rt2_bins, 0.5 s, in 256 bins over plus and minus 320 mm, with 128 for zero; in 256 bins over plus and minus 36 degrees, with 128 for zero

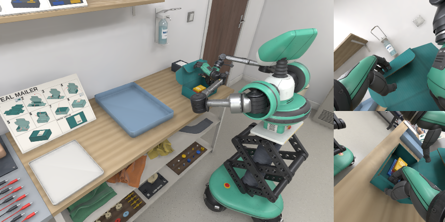R 559 -112 831, 0 -4 -100, -7 100 -4, 6, tips 15 36 124, 21 57 125, 4 57 125, -12 55 121, -27 55 109. L 624 5 964, 82 2 -58, -58 0 -82, 46, tips 15 -16 124, 21 -76 124, 4 -77 125, -12 -74 122, -28 -75 110. Base. Camera -244 1136 1643, 57 -55 -61, -66 -75 5

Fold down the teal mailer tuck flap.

0 128 128 128 128 128 128 255 128 128 128 128 128 128 128 128 128 128 128 128 128 128 128 127 128 127 128 131 128 134 128 127 128 128 130 129 128 129 129 128 128 128 128 128 128 128 128 128
